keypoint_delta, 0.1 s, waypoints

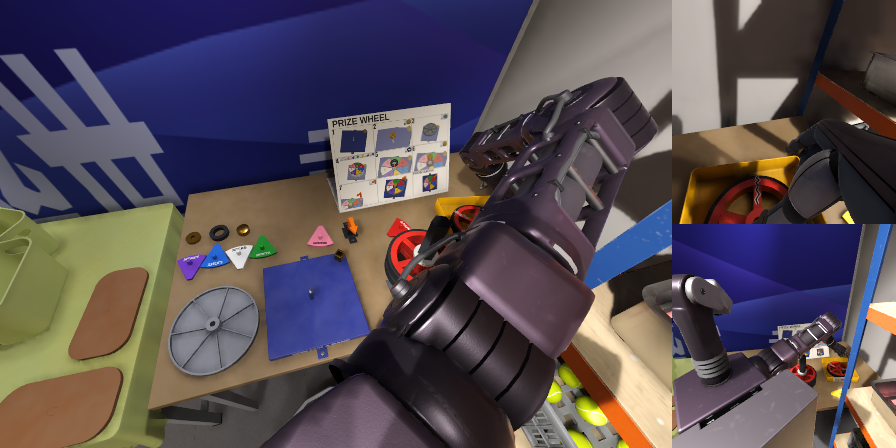R 451 471 508, 25 89 38, 84 0 -54, 53, tips 12 -5 105, 13 84 105, 5 36 62, -9 34 55, -18 33 50. Base. Head -48 50. Camera 638, 0 77 64, 100 0 0

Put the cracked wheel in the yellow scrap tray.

R499488501500500502505499493t500498499i500502499m500500499r500500500l500500500 B500500500
